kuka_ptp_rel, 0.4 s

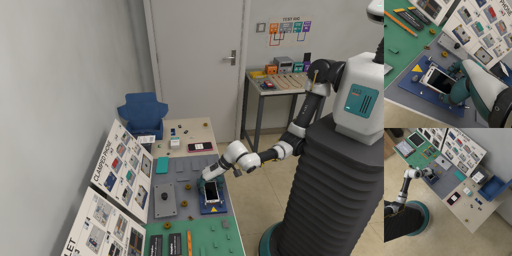R joints 14 0 89 -18 -70 31, 523 -283 35, 3 0 -100, 87 -50 3, 55, tips 15 12 124, 24 82 126, 6 81 125, -10 41 61, -21 40 55. Torso joints 440. Base. Camera 979 297 839, -46 -71 -54, -82 57 -4

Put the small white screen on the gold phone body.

PTP_REL {A1 0.03, A2 -0.01, A3 -0.16, A4 -0.02, A5 0.12, A6 0.04}
GRIP(57.4)
SET_thumb({thumb_x 0.0, thumb_y -6.3, thumb_z 0.2})
SET_index({index_x 0.1, index_y 3.4, index_z 0.0})
SET_middle({middle_x 0.0, middle_y 4.3, middle_z -0.1})
